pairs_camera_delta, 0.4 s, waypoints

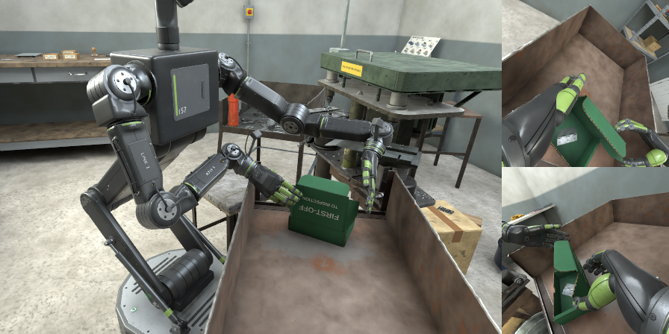R 128 73 1038, 73 42 54, 42 35 -84, 62, tips 14 8 125, 21 85 125, 4 86 125, -12 86 122, -28 88 110. L 281 52 995, -89 46 5, -34 -73 60, 30, tips 55 -104 75, 26 -143 96, 4 -153 102, -18 -145 98, -40 -123 85. Base. Camera 1253, 2 -91 -41

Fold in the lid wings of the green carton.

R: position x=+0 y=+0 z=+1 rotation rx=+0.0 ry=-0.2 rz=+0.2 grip=+1 thumb thumb_x=+1 thumb_y=+0 thumb_z=+0 index index_x=+0 index_y=+0 index_z=+0 middle middle_x=+0 middle_y=-1 middle_z=+0 ring ring_x=+0 ring_y=+1 ring_z=+0 little little_x=+0 little_y=+0 little_z=+0 | L: position x=-1 y=+0 z=+0 grip=-1 middle middle_x=+0 middle_y=+0 middle_z=+0 ring ring_x=+0 ring_y=+1 ring_z=+0 little little_x=+0 little_y=+0 little_z=+0 | base forward=+0 left=+0 turn_left=+0.0
